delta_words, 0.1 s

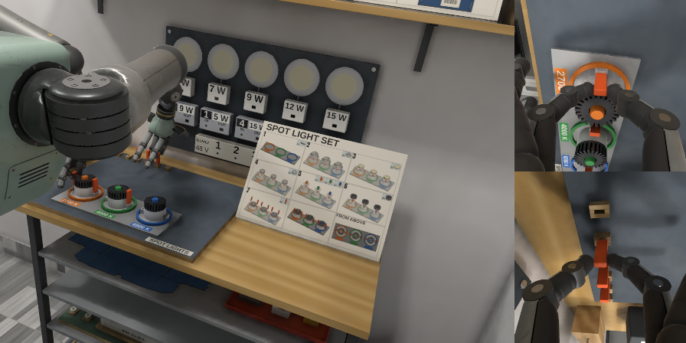R -267 554 1273, -16 97 17, -36 10 -93, 12, tips 0 -16 145, 23 101 131, 0 14 147, -23 102 130. L -453 542 1040, -1 100 -4, 32 4 95, 12, tips 0 16 144, 23 -77 145, 0 -14 147, -23 -79 145. Base. Camera 626, 5 41 91, 99 -13 0

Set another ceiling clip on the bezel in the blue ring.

R up 4 close 12t500504498i500501499m500492496r500500500 L up 6 open 3t500503500i500498499m500498500r500499499 B500500500
